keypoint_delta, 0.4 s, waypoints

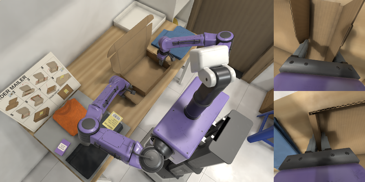R 173 1072 787, 1 100 2, -65 2 -76, 17. L -81 1081 555, 20 95 24, -62 31 -72, 71. Base. Camera 1867, -1 89 46, 100 1 0

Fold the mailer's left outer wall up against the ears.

R500510500488501483509500508 L512498516494498495491508490 B500500500
